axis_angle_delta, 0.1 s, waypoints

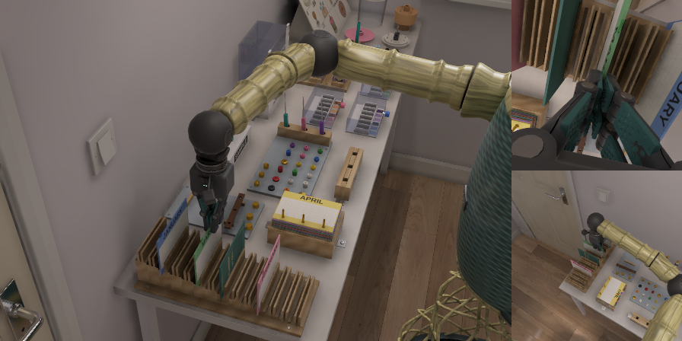R 727 154 166, 0 3 -100, 100 -9 -1, 2. Base. Camera 425 1062 1091, 17 -75 -64, -97 -23 1

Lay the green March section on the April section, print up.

position: 0.0 0.0 2.2; gripper: 0.0
base: 0.1 0.0 0.0
